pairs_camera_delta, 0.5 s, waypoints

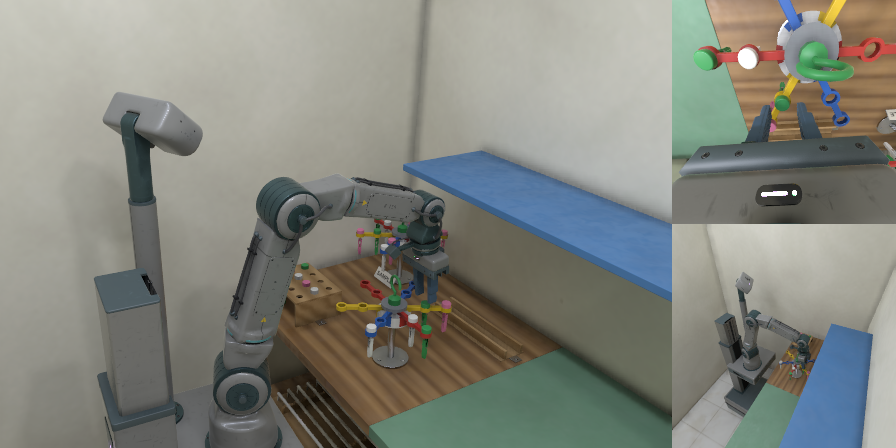R 211 164 1509, 7 89 46, -54 -35 76, 35. Base. Camera 934, 3 -91 -40

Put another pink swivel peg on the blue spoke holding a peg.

position x=-68 y=-77 z=+21 rotation rx=+0.2 ry=-0.7 rz=+0.3 | base forward=+0 left=+0 turn_left=+0.0
